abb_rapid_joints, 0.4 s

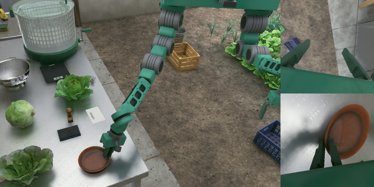R joints 21 42 24 19 144 80 107, 647 -545 4, 20 -31 -93, 50 -78 37, 16. L joints 0 6 89 19 117 152 117, 535 235 221, 0 0 -100, 0 -100 0, 104. Torso joints 369. Base. Camera 1423 -388 1040, -78 0 -63, -3 100 4
T_ROB_R: MoveAbsJ [21.3,41.9,23.8,19.3,143.5,80.1,106.8], vmax, fine, tool0;
T_ROB_R: g_MoveTo 16.0;
T_ROB_L: MoveAbsJ [-0.1,6.4,88.8,19.1,116.8,151.7,116.8], vmax, fine, tool0;
T_ROB_L: g_MoveTo 104.0;
Set_torso [369.2];
Set_base [0.0,0.0,0.0];

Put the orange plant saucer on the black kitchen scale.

T_ROB_R: MoveAbsJ [21.3,41.7,23.6,19.3,143.6,79.6,107.1], vmax, fine, tool0;
T_ROB_R: g_MoveTo 0.4;
T_ROB_L: MoveAbsJ [0.0,6.4,88.9,19.0,116.7,151.7,116.8], vmax, fine, tool0;
Set_base [0.0,0.1,0.0];
